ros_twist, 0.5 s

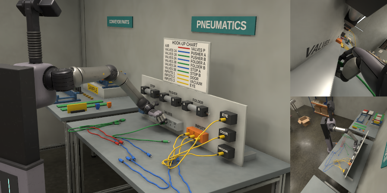R 522 -475 901, 10 -53 -84, -53 -75 41, 1, tips 11 30 89, 15 49 92, 6 38 52, -8 37 47. Base. Camera -1098 -1293 1488, 84 49 -23, 51 -86 1

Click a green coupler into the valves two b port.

twist: {linear: {x: -0.019, y: 0.002, z: 0.003}, angular: {x: 0.00, y: 0.00, z: 0.00}}
gripper: {position: 0.009}
thumb: {thumb_x: -0.011, thumb_y: -0.044, thumb_z: 0.020}
index: {index_x: -0.009, index_y: 0.049, index_z: 0.023}
middle: {middle_x: 0.000, middle_y: 0.000, middle_z: 0.000}
ring: {ring_x: 0.000, ring_y: 0.000, ring_z: 0.000}
cmd_vel: {linear: {x: 0.001, y: 0.000}, angular: {z: 0.003}}
